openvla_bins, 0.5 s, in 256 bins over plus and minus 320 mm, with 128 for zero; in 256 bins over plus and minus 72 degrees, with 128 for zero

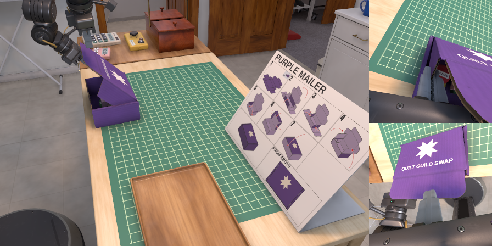R -297 -247 954, -8 60 80, 35 77 -54, 0. L -339 -209 1158, 62 48 62, 41 48 -78, 2. Base. Camera 624, 0 -81 -58

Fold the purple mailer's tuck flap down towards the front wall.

119 132 144 126 124 132 0 126 126 126 128 128 128 35 128 128 128
